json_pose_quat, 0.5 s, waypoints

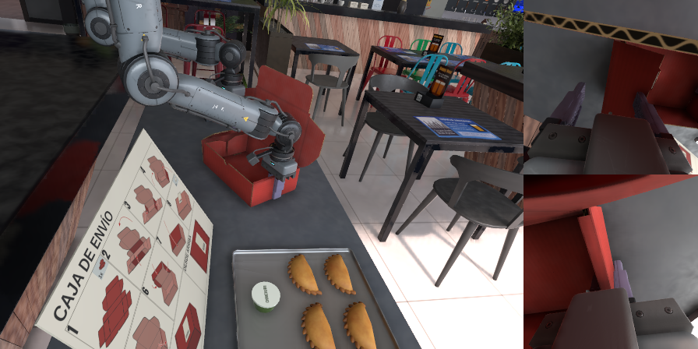R 395 -258 20, 1 0 -100, 10 -100 0, 13. L 375 14 139, 0 0 -100, 9 -100 0, 80. Base. Camera -92 -827 566, 50 67 -55, 84 -53 12
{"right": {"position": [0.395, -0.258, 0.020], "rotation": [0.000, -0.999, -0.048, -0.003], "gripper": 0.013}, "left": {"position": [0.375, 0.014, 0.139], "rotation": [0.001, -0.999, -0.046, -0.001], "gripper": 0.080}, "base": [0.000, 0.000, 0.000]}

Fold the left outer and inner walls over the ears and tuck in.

{"right": {"position": [0.394, -0.256, 0.018], "rotation": [0.001, -0.999, -0.048, -0.003], "gripper": 0.007}, "left": {"position": [0.376, -0.009, 0.084], "rotation": [0.000, -0.999, -0.045, 0.000]}}
